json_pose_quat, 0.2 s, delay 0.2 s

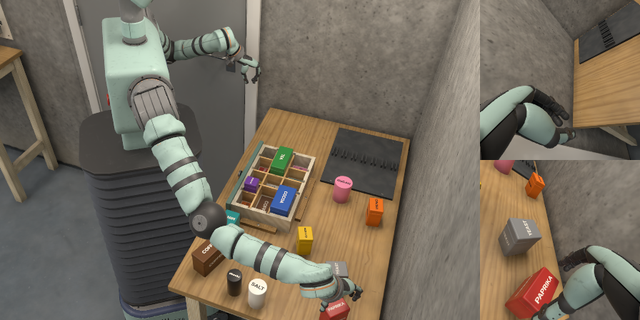R 397 -662 95, 0 0 -100, 98 17 0, 77, tips 12 -5 105, 18 84 106, 4 84 105. L 409 237 187, 0 0 -100, -100 0 0, 13, tips 13 -26 105, 18 -52 106, 3 -52 105. Base. Camera 1 -1186 1136, 19 71 -68, 97 -25 1
{"right": {"position": [0.397, -0.662, 0.095], "rotation": [0.001, -0.643, -0.766, 0.001], "gripper": 0.077, "thumb": [0.012, -0.005, 0.105], "index": [0.018, 0.084, 0.106], "middle": [0.004, 0.084, 0.105]}, "left": {"position": [0.409, 0.237, 0.187], "rotation": [0.001, -0.707, 0.707, 0.001], "gripper": 0.013, "thumb": [0.013, -0.026, 0.105], "index": [0.018, -0.052, 0.106], "middle": [0.003, -0.052, 0.105]}, "base": [0.000, 0.000, 0.000]}

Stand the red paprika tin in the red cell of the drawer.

{"right": {"position": [0.398, -0.659, 0.094], "rotation": [0.001, -0.642, -0.766, 0.002], "middle": [0.004, 0.083, 0.105]}, "left": {"position": [0.409, 0.236, 0.187], "gripper": 0.014, "index": [0.018, -0.051, 0.106]}}
